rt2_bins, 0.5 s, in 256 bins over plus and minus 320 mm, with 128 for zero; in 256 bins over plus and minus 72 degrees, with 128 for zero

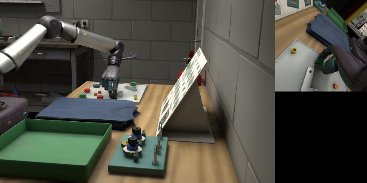R 459 381 30, 0 0 -100, -5 -100 0, 12, tips 15 35 124, 24 61 125, 7 62 125, -10 40 64, -21 39 58. Base. Camera 735 -1097 412, -11 97 -24, 99 12 2

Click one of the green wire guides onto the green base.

0 134 113 140 128 128 140 255 128 128 128 128 127 128 128 128 128 128 128 126 128 128 127 128 128 128
